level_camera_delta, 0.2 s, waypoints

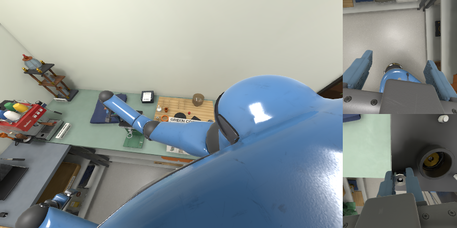R -347 676 427, 0 100 0, 99 0 11, 22. L -518 709 -38, -32 94 12, 37 1 93, 94. Base. Head -38 55. Camera 1701, 0 82 57, 100 0 0

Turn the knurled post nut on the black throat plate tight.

R500500499500551500491 L500500500 B500500500
